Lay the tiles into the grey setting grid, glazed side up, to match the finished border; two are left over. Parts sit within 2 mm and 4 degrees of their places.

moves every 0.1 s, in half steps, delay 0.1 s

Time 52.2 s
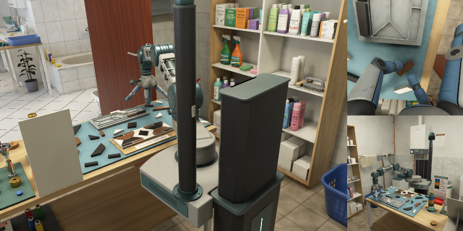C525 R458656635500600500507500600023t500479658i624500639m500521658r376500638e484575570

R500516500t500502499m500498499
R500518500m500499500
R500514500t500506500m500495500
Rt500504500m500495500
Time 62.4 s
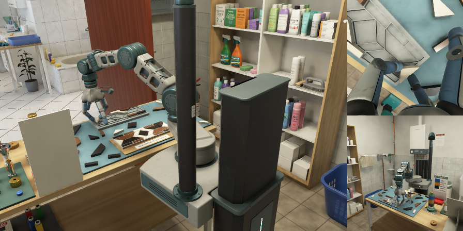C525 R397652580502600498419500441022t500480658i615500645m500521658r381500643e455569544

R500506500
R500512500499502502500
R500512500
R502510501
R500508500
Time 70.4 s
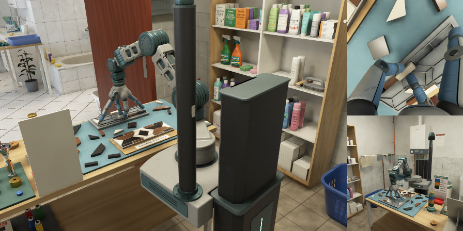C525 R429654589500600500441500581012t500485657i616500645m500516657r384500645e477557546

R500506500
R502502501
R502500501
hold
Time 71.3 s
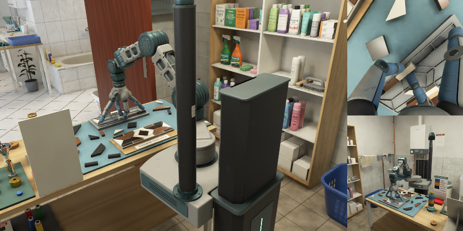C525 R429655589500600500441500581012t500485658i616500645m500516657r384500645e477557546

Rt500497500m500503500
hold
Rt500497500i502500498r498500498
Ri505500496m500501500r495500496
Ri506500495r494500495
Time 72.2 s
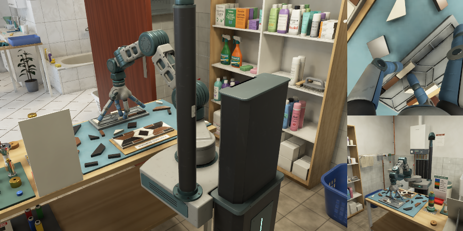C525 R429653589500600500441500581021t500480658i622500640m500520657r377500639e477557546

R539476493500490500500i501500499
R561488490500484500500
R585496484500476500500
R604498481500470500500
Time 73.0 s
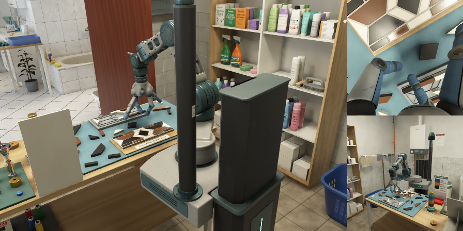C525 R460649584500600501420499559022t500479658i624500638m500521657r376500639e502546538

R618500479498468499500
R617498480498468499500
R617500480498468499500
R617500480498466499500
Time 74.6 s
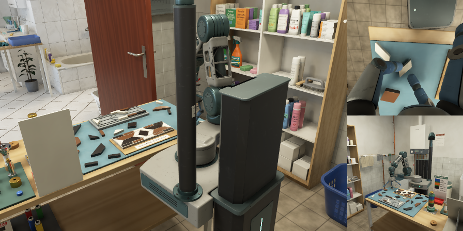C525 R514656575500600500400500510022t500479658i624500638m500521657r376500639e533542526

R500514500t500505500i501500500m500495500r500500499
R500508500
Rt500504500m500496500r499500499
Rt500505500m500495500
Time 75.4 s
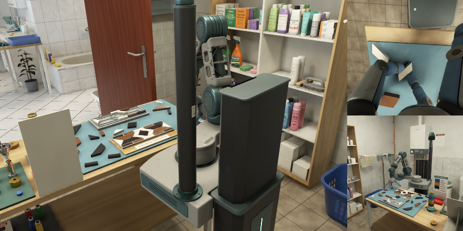C525 R514659575500600500401500510012t500484657i623500639m500516658r378500640e532543528

R500492500i495500504
R500482500i497500502r503500503
R497474500500498500500
R486468502500494500500i498500502r502500502
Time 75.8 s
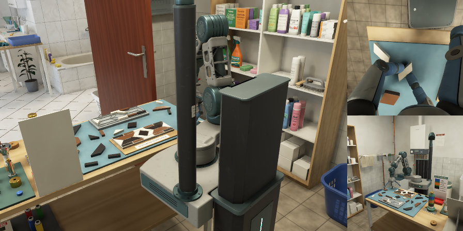C525 R514657575500600500400500510012t500484657i618500643m500516657r382500643e533542527

R469464505499488502500
R444466509499476502500r499500499
R418472515498464499500i500500499r498500498
R393486519498454499500i503500498
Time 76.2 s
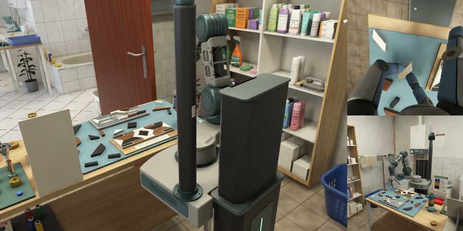C525 R506650576500600500400500497012t500484657i616500645m500516657r383500644e532541524

R376496522498448499500i501500499r501500501
R371500523500446500500i499500501
R369500522500444500500
R369500522499444502500r499500499
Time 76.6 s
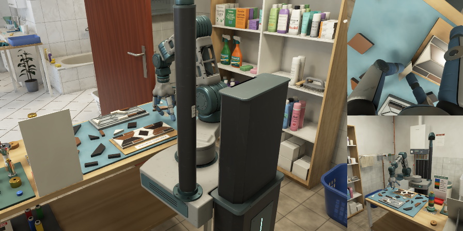C525 R480648581501600499408500460012t500484657i617500644m500516657r383500644e518543532

R368500524499444502500
R371500523500444500500i501500499r498500498
R369500522500444500500
R369500522500446500500e409544531
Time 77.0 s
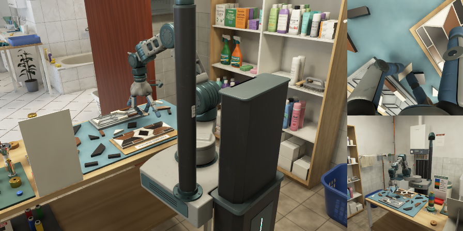C525 R452648585502600498433500426012t500484657i617500644m500516657r382500643e499549540

R373500523500448500500i499500501m500498499e409548528
R387502520502452501500e416544521
R405504516502460501500e428538515
R433514511502472501500i502500498e447534512
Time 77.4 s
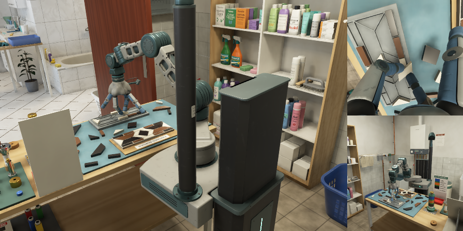C525 R427649589503600498464499407013t500484657i616500645m500516657r381500643e479559546

R460522508502484501500
R482518504502492501500
Ri498500501
hold
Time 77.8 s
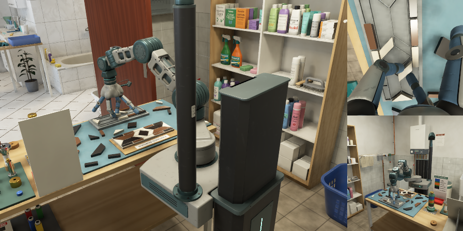C525 R419652590503600499476500403013t500484657i618500643m500516657r381500643e471565548

hold
hold
R502506501
R503512500500502500500
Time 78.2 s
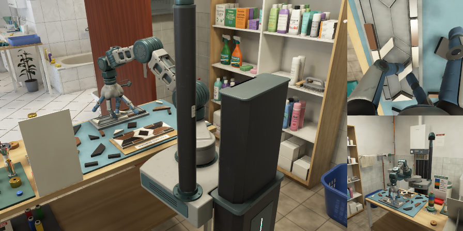C525 R419652590503600499475500403013t500484657i616500645m500516657r381500643e471564548

R503514500
R500512500
R500508500
R500506500
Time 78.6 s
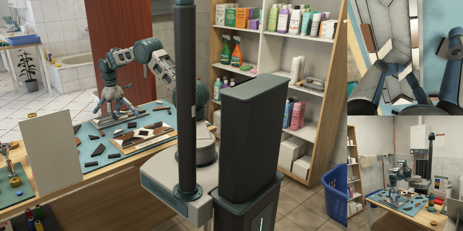C525 R419655590503600499474500403013t500484657i615500645m500516657r381500643e471565549

hold
R497500500
hold
hold
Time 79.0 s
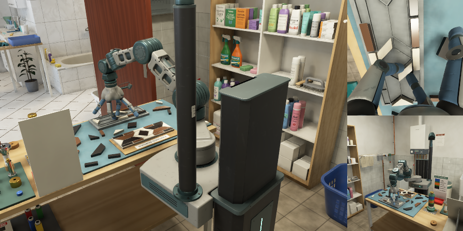C525 R419655590503600499474500403013t500484657i615500645m500516657r381500643e470565549

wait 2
Rt500501500m500499500
Rt500499500m500501500
Rt500497500m500503500
Rt500497500m500503500
Rt500497500i501500499
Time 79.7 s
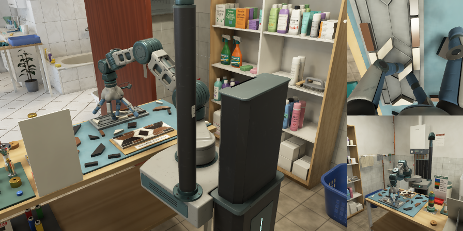C525 R419655590503600499474500403015t500483657i615500645m500517658r381500643e470566549

Ri505500497r497500497
Ri506500495r496500496
R500498500i506500495r496500496
R500486500
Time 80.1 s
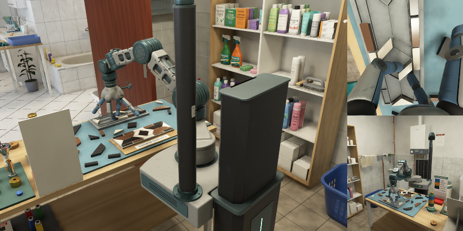C525 R419655590503600499474500403020t500480657i621500641m500519658r379500640e470566549

R500474497t500499500i502500498m500501500
R497468488502508501500r499500499
R491470474500518503500i501500499m500501500
R486480451501534506500
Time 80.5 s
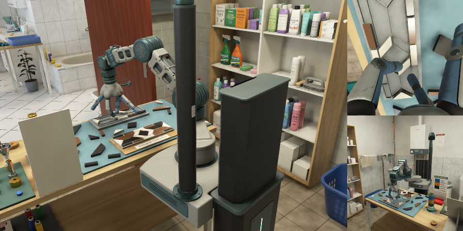C525 R418650589502600500471500404022t500479657i623500639m500520658r377500638e471563547

R479492426503548507500
R471500403506562509500
R467504391507572510500
R470514397509568509500
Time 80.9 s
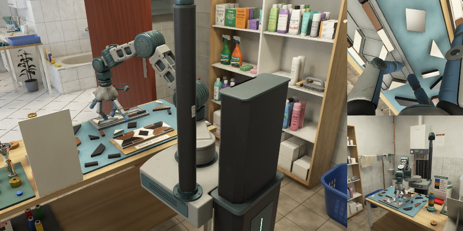C525 R414649572497600503437500422022t500479657i624500639m500521658r376500638e474557539

R476524414507558507500
R481532440505540503500
R488530462502524501500
R493520483500512500500
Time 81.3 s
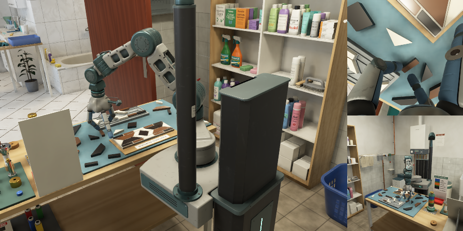C525 R409654556495599510413500451022t500479657i624500639m500521658r376500638e472553529

hold
R502500501
hold
hold
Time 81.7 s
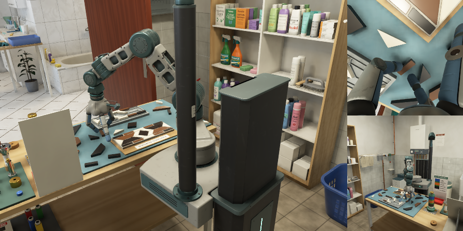C525 R409656555495599510411500454022t500479657i624500639m500521658r376500638e470554528

R500508500e503508502
R500516500t500501499m500498499
R501518498t500501500m500499500
R500516497t500504500m500495500
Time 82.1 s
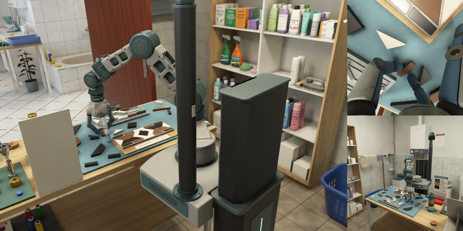C525 R409658555495599510411500454021t500480657i624500639m500520657r376500638e470555528

hold
Rt500505500m500495500
Rt500505500m500495500
Rt500503500m500499500
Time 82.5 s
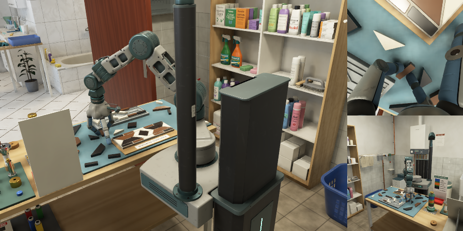C525 R409659554495599510411500454013t500484658i624500639m500516658r376500638e469556529

Rt500501499i499500501m500496498r502500502
Ri498500502r503500503
R499498502i497500503r504500503
R500494500r505500504
R500482500
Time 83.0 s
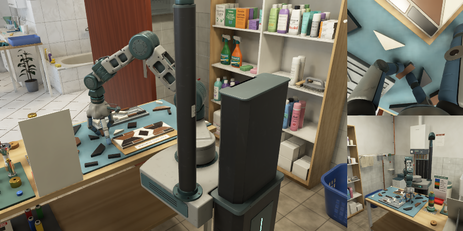C525 R409659554495599510411500454012t500484658i622500640m500515658r379500641e469556529

R502472501
R503466507500508500500i499500501m500497499r502500502
R503466512500518500500
R507466522500534500500
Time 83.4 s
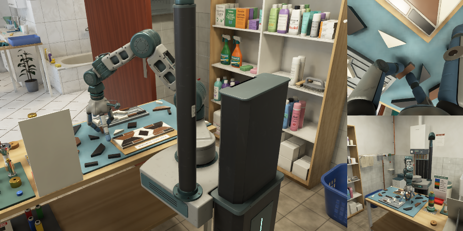C525 R409654555495599510411500455012t500484658i620500641m500515658r383500643e471554528

R510472531500550500500
R514484542497564500500
R515494548497574500500
R518500550498580499500
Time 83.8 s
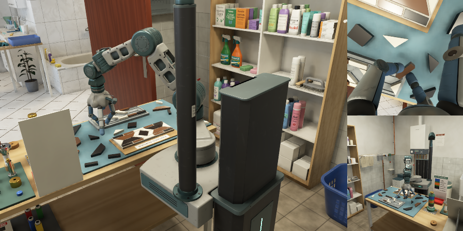C525 R411648561498599510401500488012t500484658i620500642m500515658r383500644e472553530

R517500552498580499500
R517500552499578502500
R517502552499576502500
R516502543500568500500e497520525
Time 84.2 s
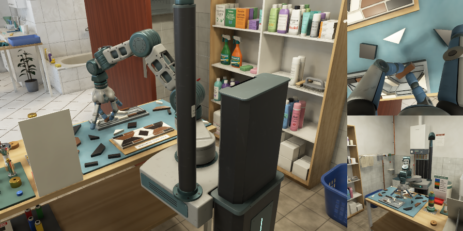C525 R414648572504600508411500545012t500484658i620500642m500515658r383500644e470555535

R512502535500556500500e499518522
R509514526500540500500
R507524517500526500500
R503520507
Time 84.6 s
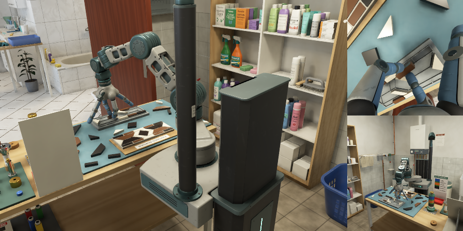C525 R417650580507600505437500578012t500484658i620500642m500515658r383500644e469558540

R502506501500502503500
R500498500500500503500
hold
hold
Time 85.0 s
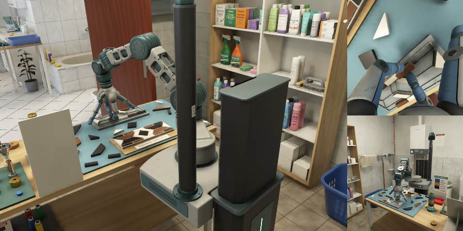C525 R418652581506600505441500581012t500484658i620500642m500515658r383500644e469559541

R498508499
R498514499500502500500
R497516500
R500512500
